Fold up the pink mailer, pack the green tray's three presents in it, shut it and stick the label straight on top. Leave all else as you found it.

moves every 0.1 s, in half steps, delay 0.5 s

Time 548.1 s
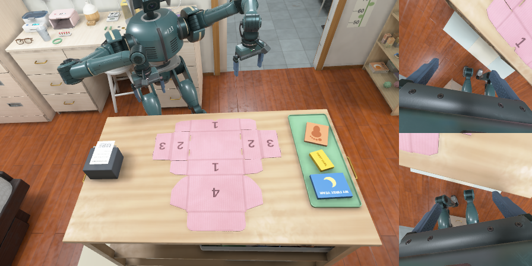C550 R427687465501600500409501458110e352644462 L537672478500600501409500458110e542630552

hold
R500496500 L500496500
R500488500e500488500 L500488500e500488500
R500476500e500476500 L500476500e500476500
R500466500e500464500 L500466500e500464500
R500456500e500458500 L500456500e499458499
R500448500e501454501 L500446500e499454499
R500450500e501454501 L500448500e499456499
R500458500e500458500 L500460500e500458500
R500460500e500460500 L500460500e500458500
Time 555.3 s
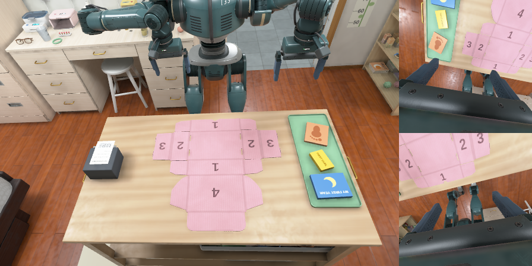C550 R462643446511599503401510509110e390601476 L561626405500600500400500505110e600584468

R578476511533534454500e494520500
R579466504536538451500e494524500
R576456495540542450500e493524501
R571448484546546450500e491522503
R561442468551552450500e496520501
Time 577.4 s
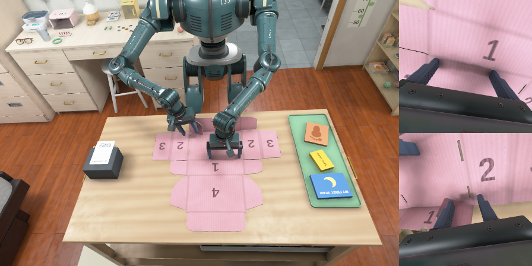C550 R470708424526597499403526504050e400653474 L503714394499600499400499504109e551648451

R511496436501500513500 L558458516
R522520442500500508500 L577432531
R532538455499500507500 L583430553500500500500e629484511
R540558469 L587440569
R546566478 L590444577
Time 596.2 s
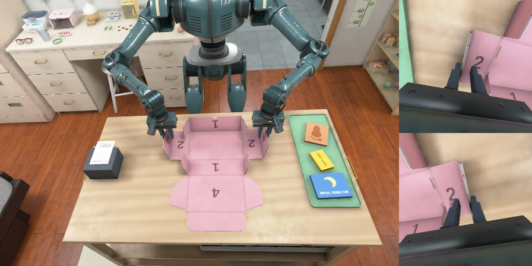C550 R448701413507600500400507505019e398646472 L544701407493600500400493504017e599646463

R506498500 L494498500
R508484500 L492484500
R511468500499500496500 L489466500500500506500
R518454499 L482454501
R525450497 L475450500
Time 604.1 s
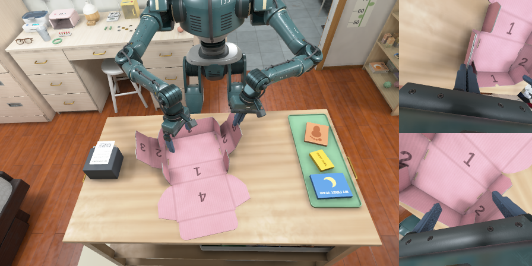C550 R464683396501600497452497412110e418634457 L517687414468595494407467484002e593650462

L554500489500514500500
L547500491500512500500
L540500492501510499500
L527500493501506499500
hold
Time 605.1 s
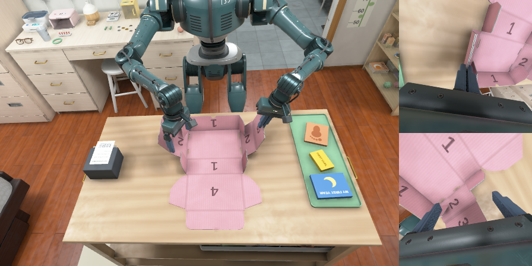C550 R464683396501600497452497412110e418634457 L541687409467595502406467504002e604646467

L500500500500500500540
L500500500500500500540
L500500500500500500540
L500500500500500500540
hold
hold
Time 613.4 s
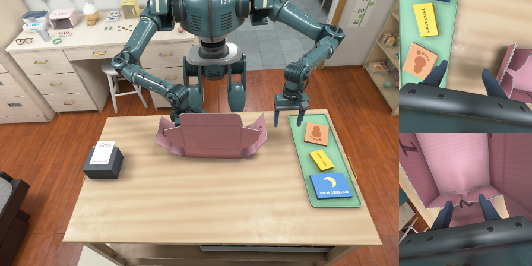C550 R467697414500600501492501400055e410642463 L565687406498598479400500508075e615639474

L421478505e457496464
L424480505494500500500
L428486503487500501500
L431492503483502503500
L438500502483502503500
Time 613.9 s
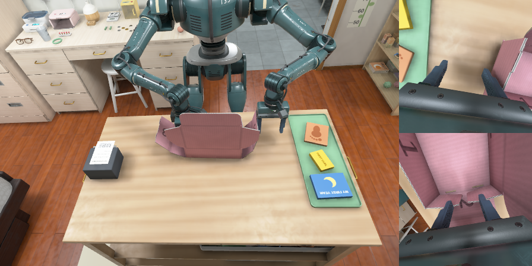C550 R467697414500600501492501400055e410642463 L548694407499598479400500507075e606645468

R503528509 L455522502480500503500
L476544501477500503500
L492554500477502503500
L499552499480502503500
L501534499489500500500
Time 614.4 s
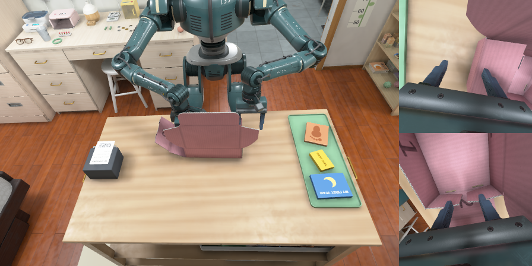C550 R466697414500600501492501400055e410642463 L529689409499596472400501507074e595646461

L503516500
hold
L504508499501500499500
hold
hold
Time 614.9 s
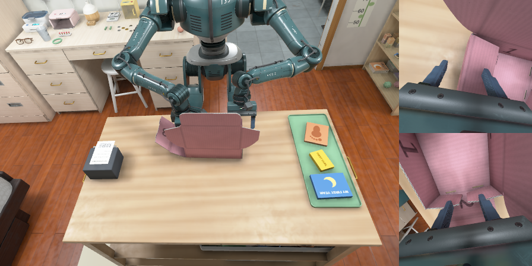C550 R467697414500600501492501400055e410642463 L522698409496588453400499508075e594652463

hold
L503522494494502500460
L503538492487504498460
L504542493490502498460e504512510
L506532494496500499460
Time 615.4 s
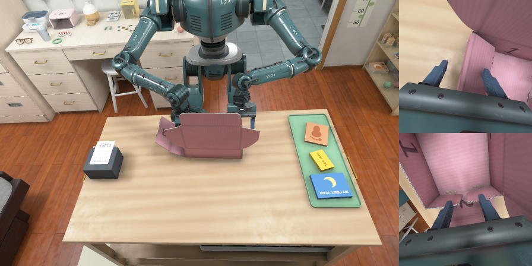C550 R467697414500600501492501400055e410642463 L522699409496587451400499508075e594653464

L506524497500498497460
L509520497503498497463
hold
hold
hold
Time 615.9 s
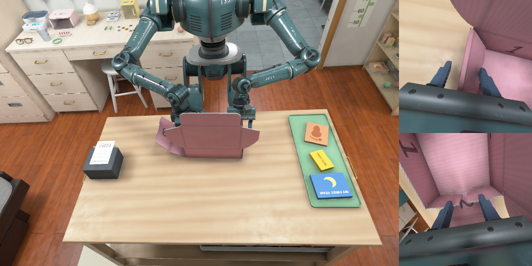C550 R467697414500600501492501400055e410642463 L521704409494584446400499510054e595656466

hold
hold
L504508499
L504518499
L504530499
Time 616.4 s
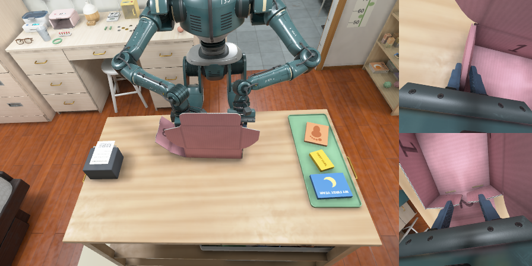C550 R467697414500600500492500400055e410642463 L521707409493584446401498510015e595656467

L504544499
L503546500
L503520500
L503498500
L503492500
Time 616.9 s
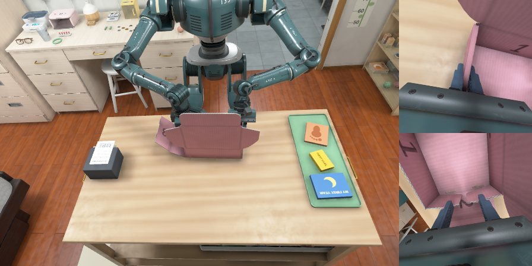C550 R467697414500600500492500400054e410642463 L522707408493584445400498510011e595656467

L501496499
L501512499
R501528507504500499500 L501528499
L501532499
L503538500
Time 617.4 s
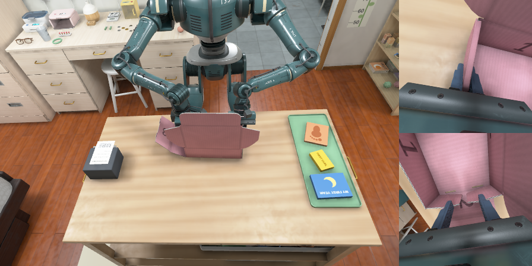C550 R467697415500600500492500400054e409642463 L522710408493584446400498510011e595658467

L503538500
hold
hold
hold
hold
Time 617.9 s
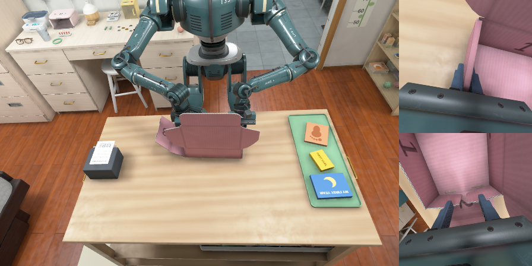C550 R467697415500600499492499400055e409642463 L522710408494584445400499510010e595658468

hold
hold
hold
hold
hold
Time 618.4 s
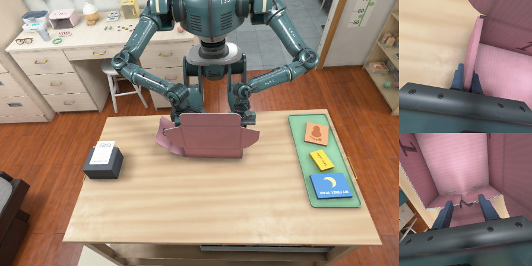C550 R467697415500600499492499400054e409642463 L522711409494584447400499509010e594658467

hold
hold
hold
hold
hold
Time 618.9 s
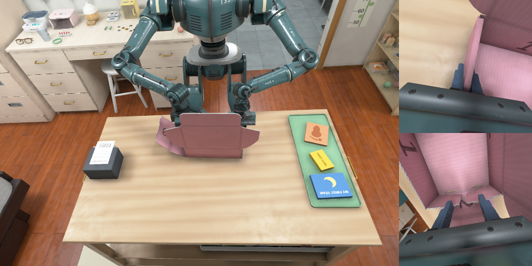C550 R467697415500600499492499400054e409642463 L522711409494585447400499509010e594658467

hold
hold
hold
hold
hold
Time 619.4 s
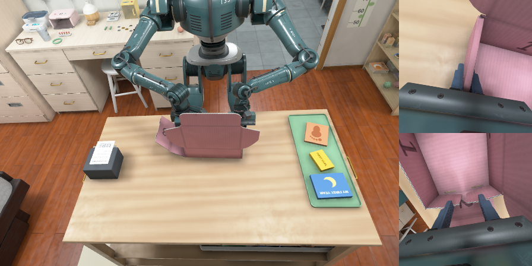C550 R467697415500600499492499400054e409642463 L522711409494585447400499509010e594658467

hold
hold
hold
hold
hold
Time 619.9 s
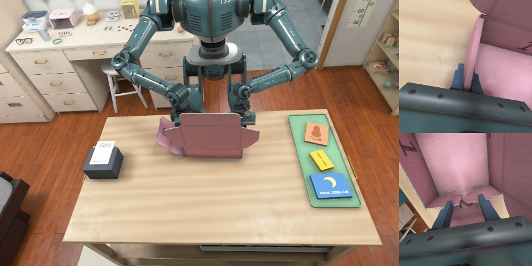C550 R467697415500600499492499400054e409642463 L522711409495585447400499509010e594658467

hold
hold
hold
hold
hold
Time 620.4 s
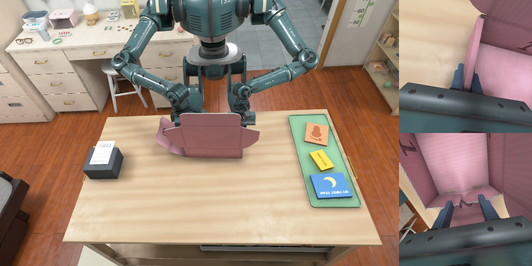C550 R467698415500600499492499400054e409642463 L522711409495585447400499509010e594658467

R497488514506516497521 L501528496496502499504
R490450521501534496500
R476428515496552493500 L504526496
R465434510494564494500e452472522
R456446507493572493500 Le499504501
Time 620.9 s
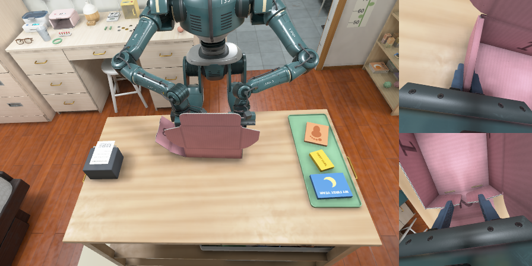C550 R467698414500600499492499400054e409642463 L522711409495585447400499509010e594658467

R449452505493574493500
R433468503493574493500 L504520496
R419484501493574493500 L504516496
R404504499492574494500
R391516497492576494500
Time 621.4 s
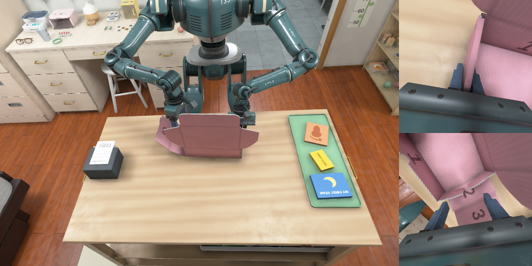C550 R462685419503600496458498409075e401638467 L522711409494585447401499510014e594658467

R388524497492574494500
R394530497492570494500
R428550498494550494500
R469568497497528497500 L503518497
R513568493
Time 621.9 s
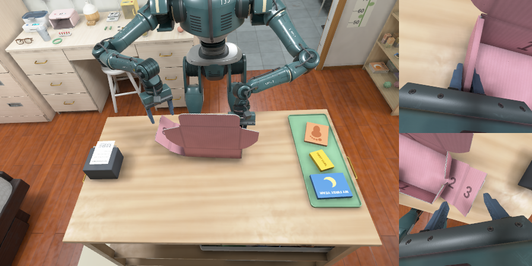C550 R442677420503599486410496457075e387636479 L522711409494585447401499510014e595658467

R543554492e520520478
R562534492
R574514492
R581500491500500500500
R579486490
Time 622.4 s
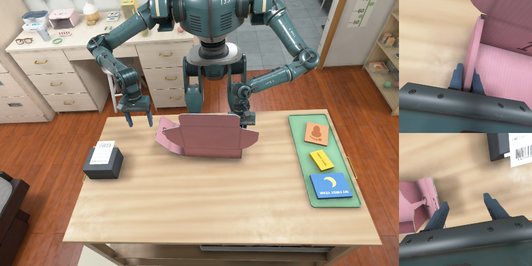C550 R420688420499598479400501509075e378638492 L522711409494584447401499510014e595658467

R579480490
R581478491
R578484491496500501500
R574488492490498501500e541502465
R568494492486498503500e536502471
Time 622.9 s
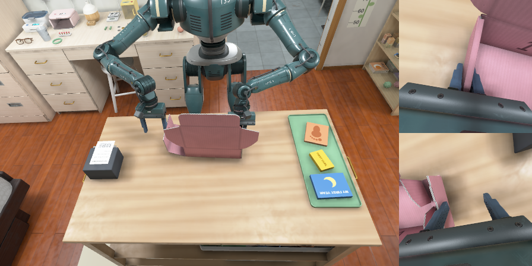C550 R436695418498598479400500510075e385644484 L522711409494584447401499510014e595658467

R562500492483500503500
R541522493480500503500
R518544496477498503500
R507554499477498503500
R501550499480500503500
